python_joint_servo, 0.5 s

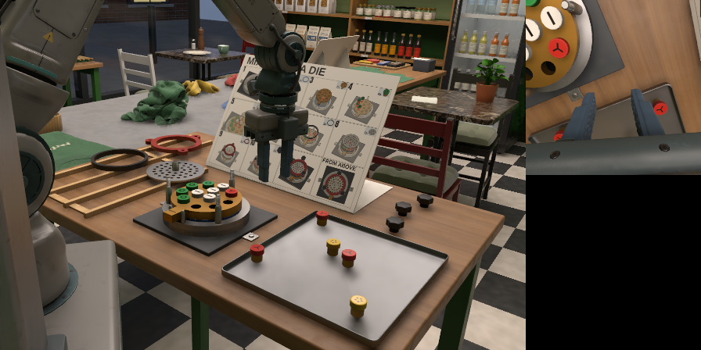R joints 51 28 -13 107 9 45 -85, 297 -424 105, 0 0 -100, 29 -96 0, 38. Torso joints 541. Base. Camera -528 -142 437, 89 -28 -36, -29 -96 3
arm.servo_j([0.882, 0.496, -0.229, 1.872, 0.157, 0.787, -1.492])
arm.gripper.move(0.038)
torso.move(0.541)
base.move(0.000, 0.000, 0.000)

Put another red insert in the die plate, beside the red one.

arm.servo_j([1.016, 0.685, -0.271, 1.661, 0.233, 0.821, -1.448])
